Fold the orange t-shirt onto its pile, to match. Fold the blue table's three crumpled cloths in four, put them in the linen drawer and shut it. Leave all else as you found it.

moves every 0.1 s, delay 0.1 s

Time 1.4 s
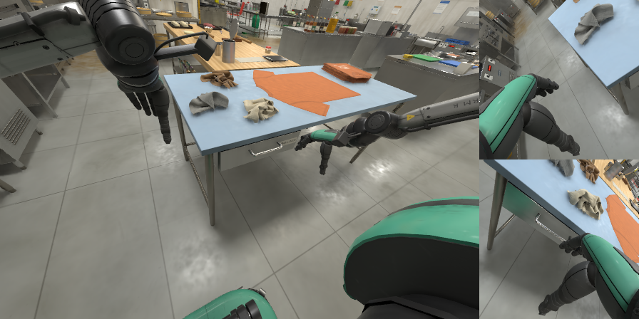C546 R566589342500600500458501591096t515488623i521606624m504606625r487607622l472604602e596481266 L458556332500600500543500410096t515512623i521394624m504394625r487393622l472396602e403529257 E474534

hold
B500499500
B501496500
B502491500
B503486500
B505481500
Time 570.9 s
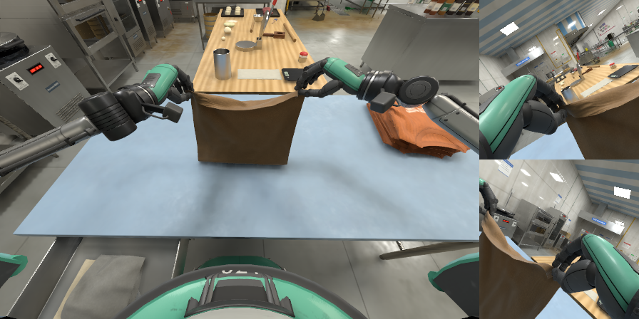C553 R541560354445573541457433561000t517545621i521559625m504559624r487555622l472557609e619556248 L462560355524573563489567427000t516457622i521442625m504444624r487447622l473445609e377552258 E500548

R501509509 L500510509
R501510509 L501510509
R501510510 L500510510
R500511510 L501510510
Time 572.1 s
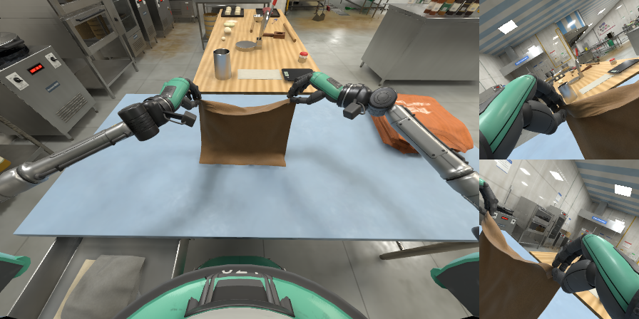C553 R542574367445573541457433561000t517545621i521559625m504559624r487555622l472557609e610568257 L463574368524574563489567427000t516457622i521442625m504444624r487447622l473445609e383561264 E500548

R501510511e492506508 L501510511
R501510511e491507508 L500510512
R501510511e491506508 L500510511
R500510511e491505508 L500509511
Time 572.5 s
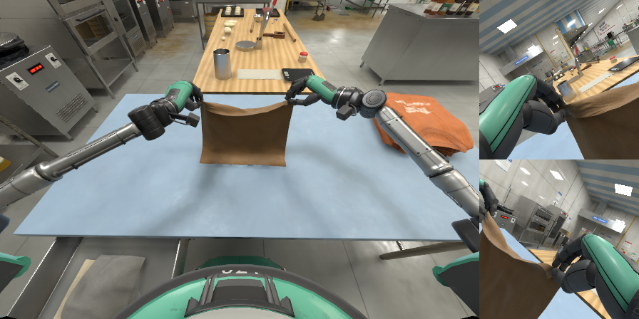C553 R542579373445573541457433561000t517545621i521559625m504559624r487555622l472557609e605572261 L463579374524574563489567427000t516457622i521442625m504444624r487447622l473445609e386564266 E500548

R500510511 L501510511
R500510511 L501510511
R500509511 L500509511
R501509511 L500509511
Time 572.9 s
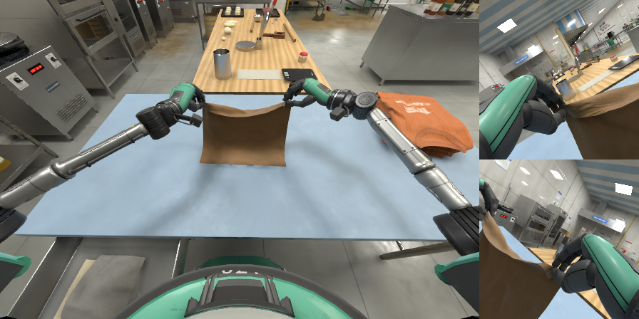C553 R542583378445573541457433561000t517545621i521559625m504559624r487555622l472557609e601574265 L463584379524574563489567426000t516457622i521442625m504444624r487447622l473445609e389566268 E500548

R501509511 L500509511
R501509511 L501509510
R500509511 L501509510
R500508510 L501509510
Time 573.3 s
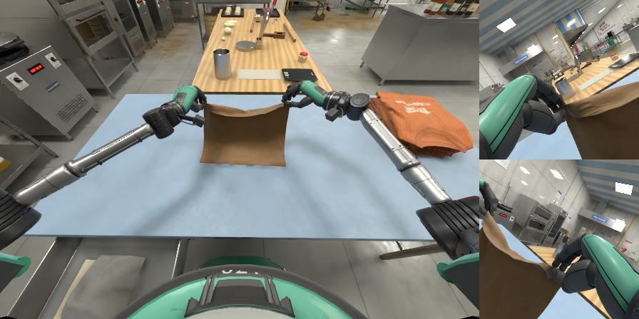C553 R542587383445573541457433561000t517545621i521559625m504559624r487555622l472557609e597576268 L463588383524574563489567426000t516457622i521442625m504444624r487447622l473445609e393569271 E500548

R500508510 L500508511
R501508510 L500508510
R500508510 L500508510
R501508510 L500508510
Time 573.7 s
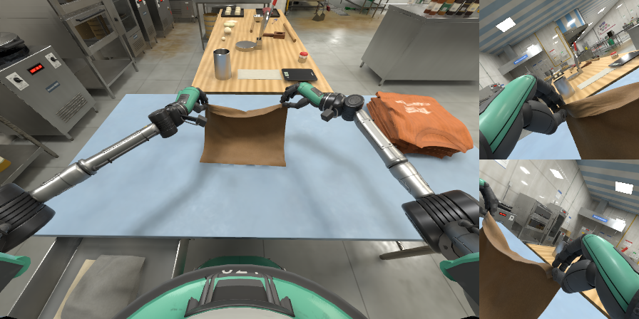C553 R542591387445573541457433561000t517545621i521559625m504559624r487555622l472557609e592577272 L464592388524574563489567426000t516457622i521442625m504444624r487447622l473445609e396571273 E500548

R500507510 L500507510
R500507509 L501506509
R500507509 L500506509
R501506509 L500506509
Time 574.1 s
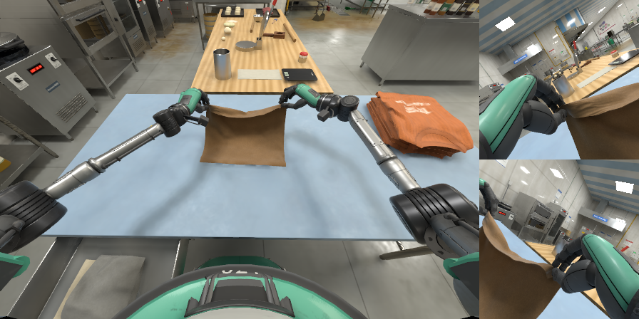C553 R543594391445573541457433561000t517545621i521559625m504559624r487555622l472557609e588576276 L464595392524574563489567426000t516457622i521442625m504444624r487447622l473445609e399572275 E500548

R500506509 L500507509e506500506
R500507508 L501506508
R500506508500500500500 L501506508
R500506507 L500505508
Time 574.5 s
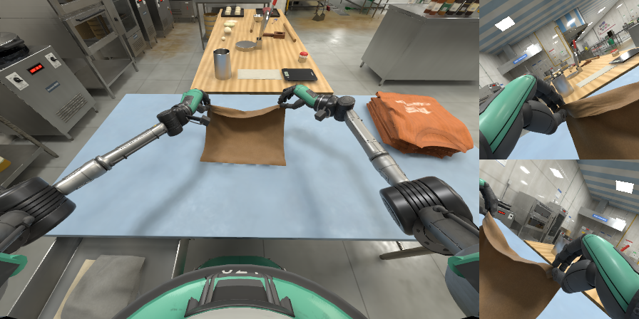C553 R543597394445573541457433561000t517545621i521559625m504559624r487555622l472557609e585576278 L464597395524574563489567426000t516457622i521442625m504444624r487447622l473445609e401572276 E500548

R500505507 L500505507
R501505507 L500504507
R501504507 L500505507
R500504506 L500504506
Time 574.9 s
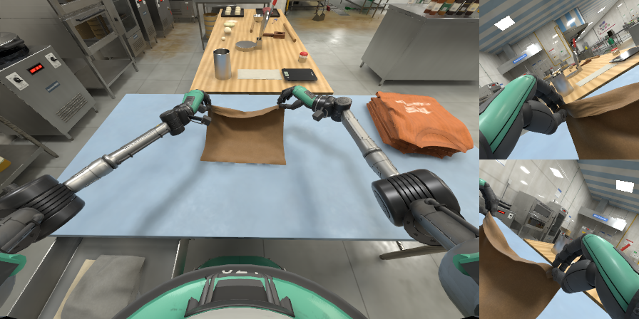C553 R543599398445573541457433561000t517545621i521559625m504559624r487555622l472557609e581574282 L464600399524574563489567426000t516457622i521442625m504444624r487447622l473445609e404573278 E500548

R500504505 L500503505
R500502503 L500501503
hold
hold
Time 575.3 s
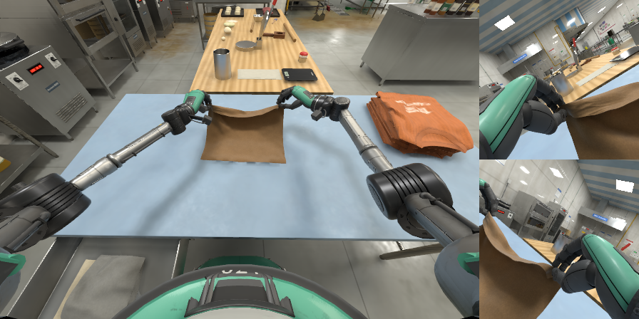C553 R543600399445573541457433561000t517545621i521559625m504559624r487555622l472557609e579573284 L464601400524574563489567426000t516457622i521442625m504444624r487447622l473445609e407574279 E500548

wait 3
L500500500
hold
R500500498 L500500498
R500500496 L500500496
R500499494 L500500495
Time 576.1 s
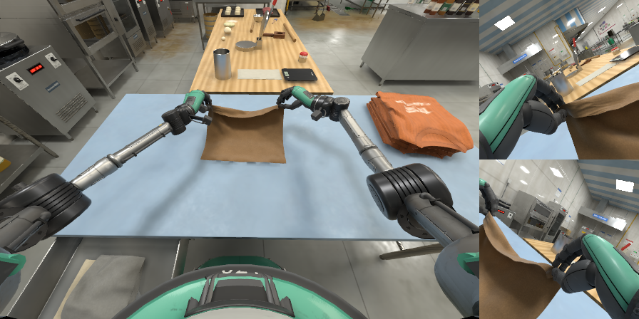C553 R543600399445573541457433561000t517545621i521559625m504559624r487555622l472557609e579573284 L464601400524574563489567426000t516457622i521442625m504444624r487447622l473445609e406574279 E500548

R500499493 L500499494
R501500492 L500500492
R501500491 L500501492
R500500490 L500501491
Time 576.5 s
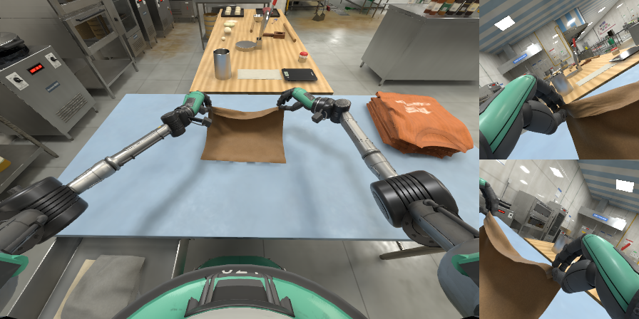C553 R543601396445573541457433561000t517545621i521559625m504559624r487555622l472557609e582576280 L464602397524574563489567426000t516457622i521442625m504444624r487447622l473445609e405575277 E500548

R500501490 L500500491
R500501489 L500501490
R500501488e510503489 L500501490
R500502488e511503489 L500502489
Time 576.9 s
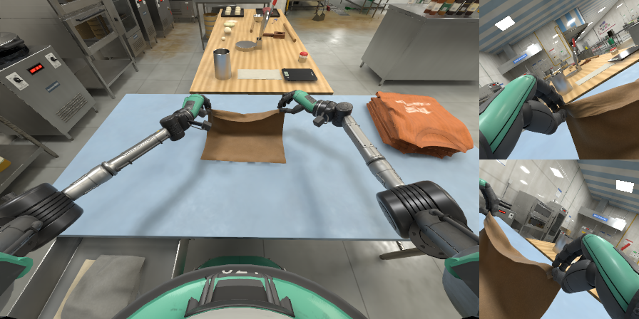C553 R543601391445573541457433561000t517545621i521559625m504559624r487555622l472557609e586578275 L464602393524574563489567426000t516457622i521442625m504444624r487447622l473445609e403576274 E500548

R499502488 L500502489
R499503487 L499503488
R500502487 L499503488
R500503486 L499504488
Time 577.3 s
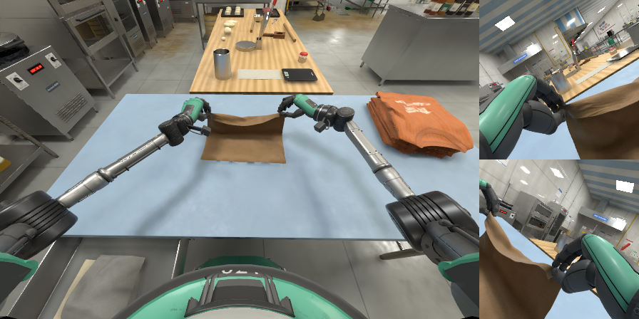C553 R543602386445573541457433561000t517545621i521559625m504559624r487555622l472557609e589581270 L464603389524574563489567427000t516457622i521442625m504444624r487447622l473445609e400578270 E500548

R499504486 L500505488
R500505486 L500505488
R500505486 L499506488e495502491
R499506486 L500506488e495502492
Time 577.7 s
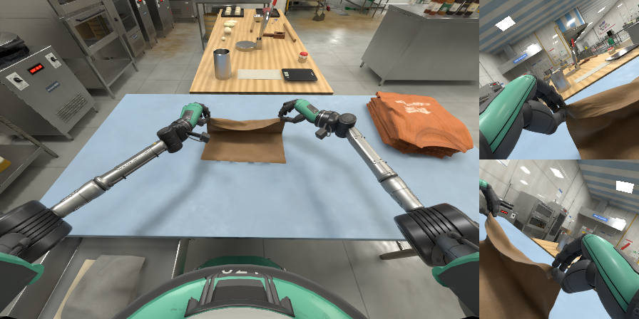C553 R543604380445573541457433561000t517545621i521559625m504559624r487555622l472557609e592583264 L464605384524574563489567426000t516457622i521442625m504444624r487447622l473445609e399579266 E500548

R499506487 L500506488e496503491
R499507487 L500507488
R500506488 L499506489
R500507488 L499506490
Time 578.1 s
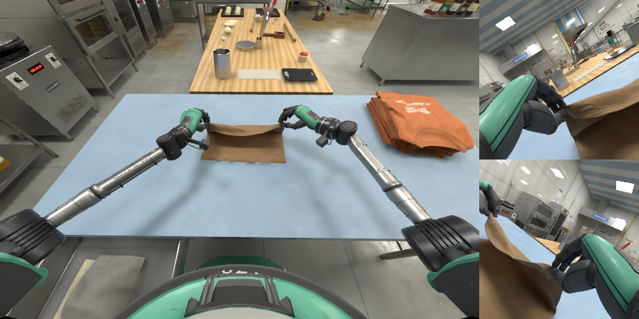C553 R542607375445573541457433561000t517545621i521559625m504559624r487555622l472557609e594584259 L463608378524574563489567426000t516457622i521442625m504444624r487447622l473445609e397581262 E500548

R500507488 L499506490
R499508489 L500507491
R500507490 L500507491
R500508491 L500507492
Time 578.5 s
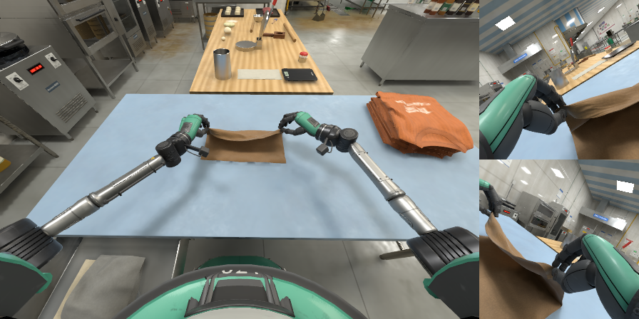C553 R542610370445573541457433561000t517545621i521559625m504559624r487555622l472557609e595586255 L463611375524574563488567427000t516457622i521442625m504444624r487447622l473445609e397583259 E500548

R500508491 L500508492
R499508492 L500507493
R499507493 L500506493
R499507494 L500507494
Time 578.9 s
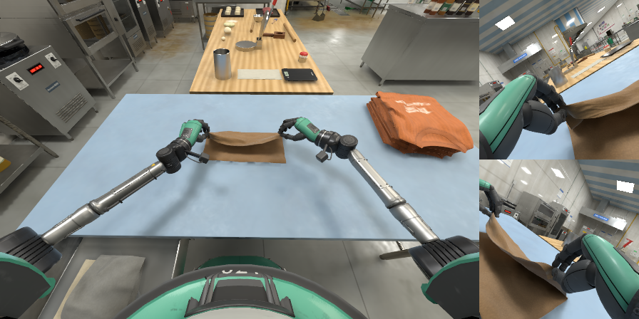C553 R542613367445573541457433561000t517545621i521559625m504559624r487555622l472557609e595587252 L463614372524574563488567426000t516457622i521442625m504444624r487447622l473445609e397584256 E500548

R500507494 L500506495
R500507494 L500505495
R500505495 L500504496
R500504496 L500504497
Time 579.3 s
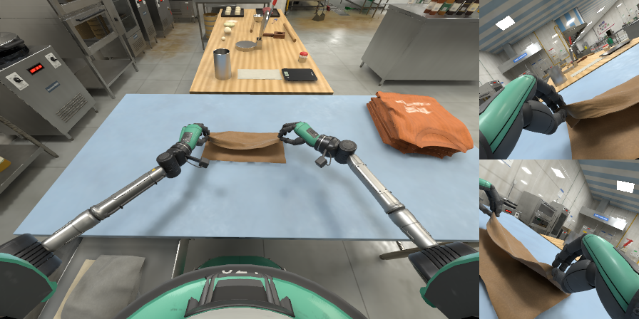C553 R542616364445573541457433561000t517545621i521559625m504559624r487555622l472557609e594589250 L463617369524574563489567426000t516457622i521442625m504444624r487447622l473445609e398586253 E500548

R500503497 L500504497
hold
hold
R500500500
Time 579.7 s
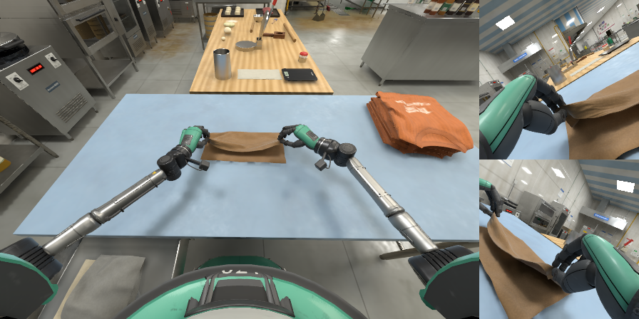C553 R542618363445573541457433561000t517545621i521559625m504559624r487555622l472557609e594589249 L463618368524574563489567426000t516457622i521442625m504444624r487447622l473445609e398586252 E500548

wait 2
R500500499499500499500 L500500499499500500500
R499500498498501498500e508494500 L500500499497499501500
R499501497498501497500e510492500 L500500498496499501500
R500501497497502496500 L499501497494500502500
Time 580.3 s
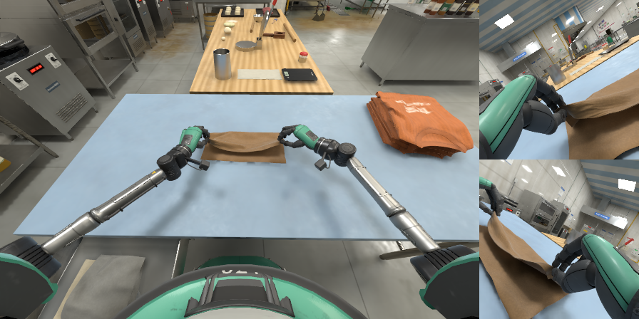C553 R541618362447575540456435562000t517545621i521559625m504559624r487555622l472557609e596587249 L463618368523575561489565425000t516457622i521442625m504444624r487447622l473445609e397585254 E500548

R500502496495502495500 L500502497493500502500
R499502496495502495500 L500501496492499502500
R498503495495502494500 L500502496491499503500
R498502495494502494500 L499502496490499503500
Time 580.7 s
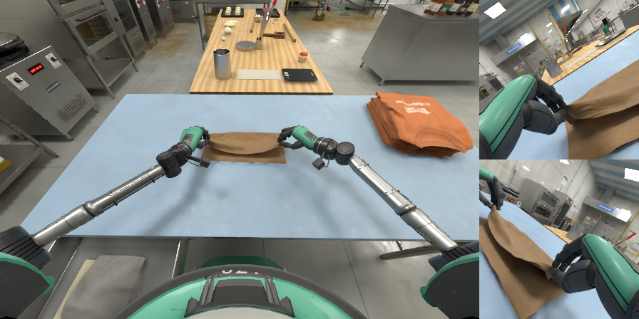C553 R541619361453580537454442568000t517545621i521559625m504559624r487555622l472557609e602582250 L463619366520582553488556418000t516457622i521443625m504444624r487447622l473445609e393579258 E500548

R498502494494502493500 L499502495490499503500
R499502494494503493500 L500502495490500504500e494485512
R499503494494503494500 L500501496490500504500e496486513
R499503494494503494500e508486506 L500501496491499503500e498489511
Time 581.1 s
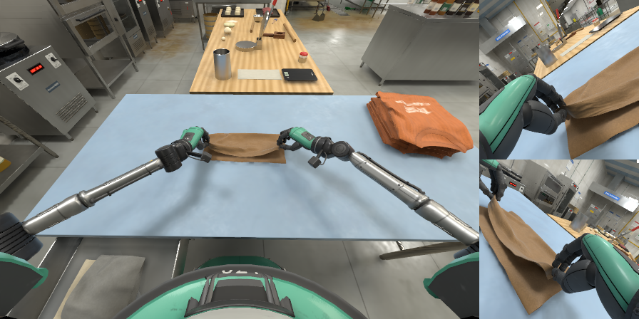C553 R541621358463588531451453574000t517545621i521559625m504559624r487555622l472557609e608574253 L462621364515590541486543411000t516457622i521443625m504444624r487447622l473445609e391574263 E500548

R499503494494502494500e505490505 L500502496491499503500e500493509
R500501496495502494500e502495503 L499501497492499503500
R499502496495502495500e500500502 L500501497492500502500
R499502496496502496500e499501501 L500501497493500502500
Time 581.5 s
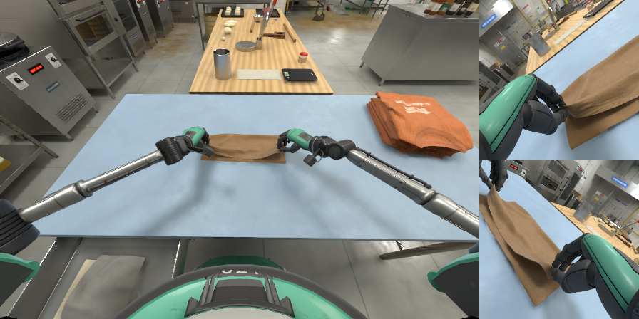C553 R541622356472593525450464579000t516545621i521558625m504559624r487555622l472557609e609571254 L462622362511595530486531406000t516457622i521443625m504444624r487447622l473445609e391571267 E500548

R499501497497501497500 L500501498495500502500
R500500498498501497500 L500500498497500501500
L500500499498500500500
hold
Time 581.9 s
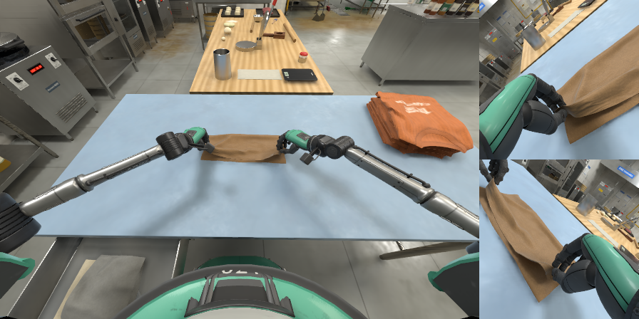C553 R541623354477595522450469581000t516545621i521558625m504559624r487555622l472557609e609572254 L462622361509597523485524404000t516457622i521443625m504444624r487447622l473445609e392570268 E500548

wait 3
Lt500492497i500508497
Lt500493498i500507498m500502500
Rt500506498 Lt500494498i500506498
Rt499499500i500496499m500499500r500502500l500502500 L500500499t499500500i500503499m501500500r500497500l500497500
Rt499490503i500502501m500503501r500507500l500506500 Lt499509502i500497500m500495501r500492500l500494500
R500500499t499487503i500504501r500508500l500507500 Lt499511502i500495500m500494500
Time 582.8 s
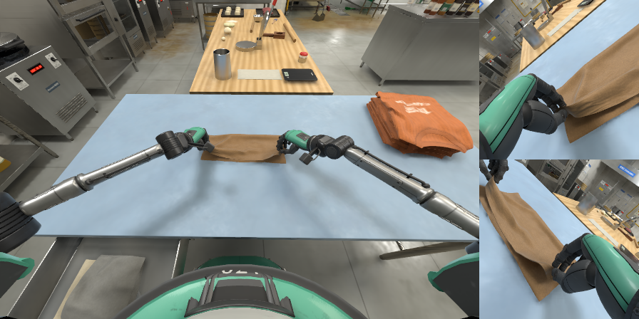C553 R541623354477595521450469581000t516543622i521558625m504559625r487556622l472559609e609572254 L462622361509597523485524404001t516458622i521443625m504443625r487446622l473443609e392570268 E500548

Rt499488503i500505501m500503501 L500499499t499510502i500494501r500493500l500493500
Rt500494501 Lt499505501i500497500m500498500
Rt500498500
hold
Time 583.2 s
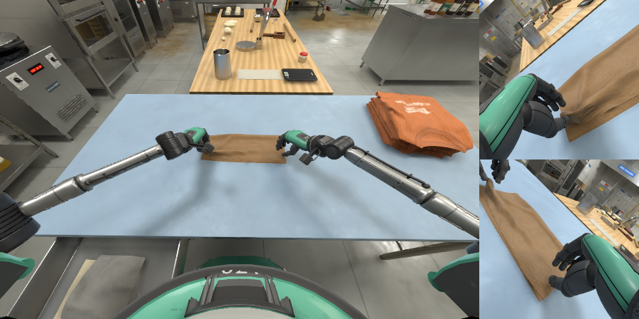C553 R541623354477595522450469581016t515531625i521562626m504562626r487563622l472565609e609572254 L462622360509597523485524404017t515469624i521438626m504438625r487438622l473436609e392570268 E500548

Rt500497500i500503500m500504500r500503500l500504500 Lt500503500i500497500m500497500r500497500l500496500
R500499499
Lm500497500r500497500
Li500499500
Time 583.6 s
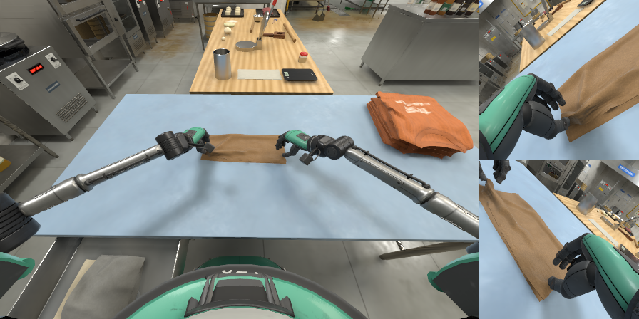C553 R541623354477595522450469581022t515529624i521565626m504566626r487566622l472568609e609572254 L462622360509597523485524404022t515472625i521435625m504435625r487435622l473432609e392570268 E500548

Rt500496500i500504500m500503500r500504500l500503500 Lt500504500i500496500m500496500r500496500l500496500
L500499499
hold
L500500499
hold
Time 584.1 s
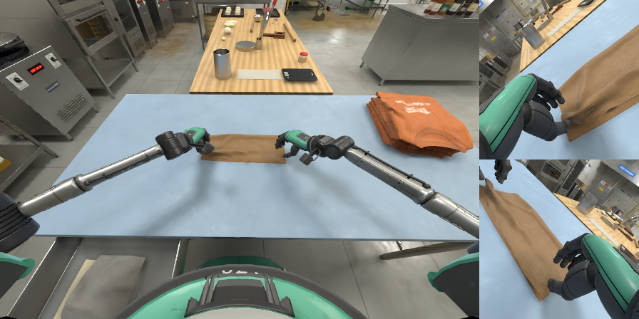C553 R541623354477595521450469581029t515525624i521569626m504569626r487570622l472571609e609572254 L462622360509597523485524404030t514476625i521431625m504431625r487430622l473428609e391570268 E500548

hold
R500499499t500496500i500503500m500504500r500503500l500504500 L500499500t501503500i500496500m500496500r500496500l499497500
L500498499
R501498499t500496500i500503500m500504500r500503500l500504500 Lt500504500i500496500m500496500r500496500l500496500
R501497499t500495500i500505500m500505500r500505500l500505500 L500498498t500505500i500496500m500496500r500496500l500495500
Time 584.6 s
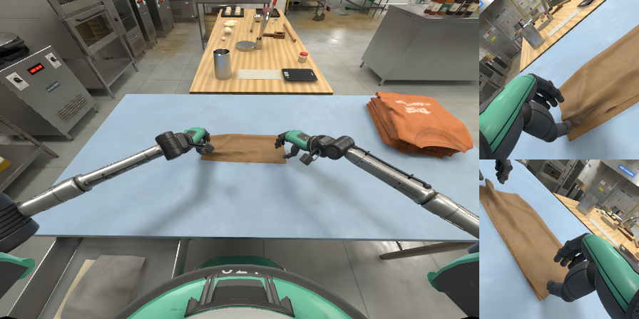C553 R541623354477595522450469581036t515521624i521572626m504572626r487573622l472575609e609571254 L462622360509597523485524404036t515478625i521427625m504427625r487427622l472425609e391570268 E500548

R501497498 L500497498t500505500i500496500m500496500r500496500
R502497498t500495500i500506500m500505500r500506500l501505500 L500496499t500506500i500495500m500495500r500495500l500495500
R502496498501501501500t500496500 L500496499500502500500t500504500
R503495498502501502500 L500495499499504500500t500504500i500496500m500497500r500497500l500497500
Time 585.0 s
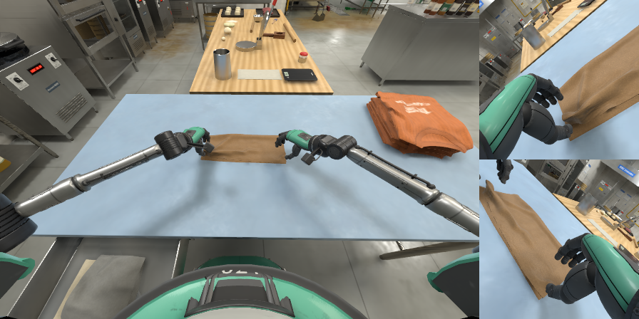C553 R542621353476595522451469581048t515516624i521579626m504578626r487579622l473581610e610570253 L462620359509597523484524404049t515485625i521422625m504421625r487421622l473419609e391569267 E500548

R504493497502501502500 L501493498499505500500t500503500i500497500m500497500r500497500l500497500
R505491496503501501500 L502492498499505501500
R506490496503501501500 L502491499499505501500t500502500i500498500m500498500r500497500l500498500
R507489496502501502500 L502490500499504500500
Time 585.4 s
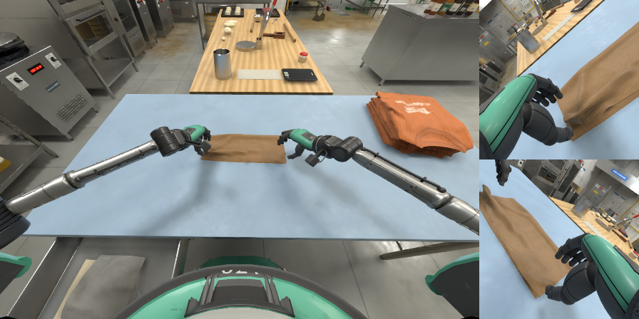C553 R544618352475593526453464581050t515514624i521579626m504579626r487580622l473581610e613568250 L463617359510597520477522405055t515488625i521419625m504418625r487418622l473415609e389567268 E500548

R508489496502501502500 L502490499499504500500t500502500i500498500m500498500l500498500
R507488495502501501500 L502489499499504500500l500499500
R507488495502501501500 L503489499499504500500t500502500i500498500m500498500r500498500l500499500
R507488495502500501500 L503489499500504500500
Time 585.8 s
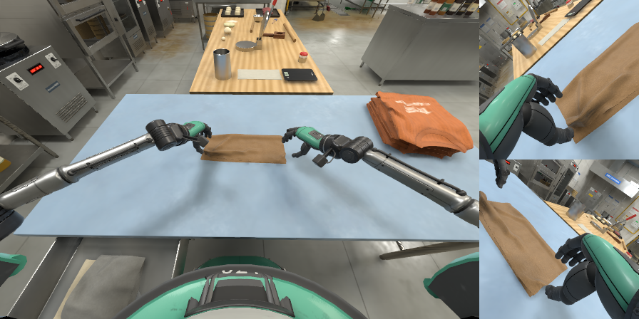C553 R547613350473592529455461580050t515514624i521579626m504579626r487580622l473581610e616564247 L464613358511598518471521406058t515490625i521417625m504417625r487416622l472414609e388564269 E500548

R506491497502500501500 L502492500500503500500
L501496500
hold
R500500500
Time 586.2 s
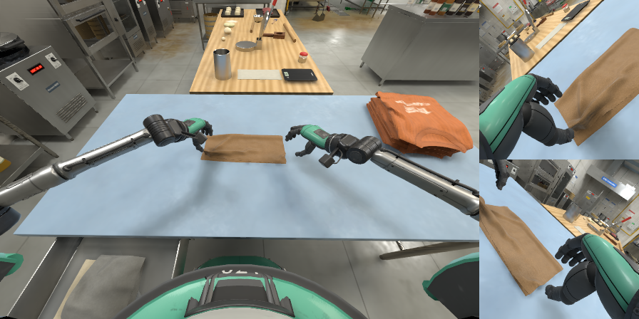C553 R548611349472591531455459580050t515514624i521579626m504579626r487580622l473581610e617562245 L465611358512598518469521407060t515490625i521416625m504416625r487415622l472413609e388563269 E500548

hold
R501499499 L501500500500501500500
R502498498 L502499501500503500500
R503498498501501501500r500499500 L504499501499505501500
R503497498502501501500 L505499502499506501500
